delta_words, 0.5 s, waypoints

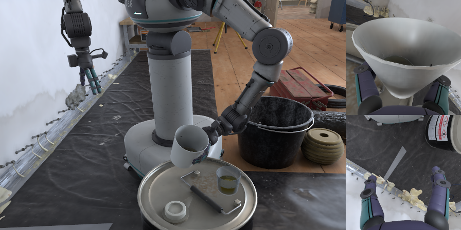R -253 266 762, 1 100 1, 63 0 -78, 83, tips 0 -50 96, 8 49 97, -8 49 97. L 22 403 620, -82 25 -52, -57 -46 68, 68, tips 0 43 96, 8 -37 97, -8 -36 97. Camera 822, -2 43 90, 100 4 0

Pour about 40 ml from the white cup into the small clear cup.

R near 1 tipaway 0 L left 41 down 9 near 5 tipnear 16 cw 1 tipright 10 close 15t500485502i500515500m500515500
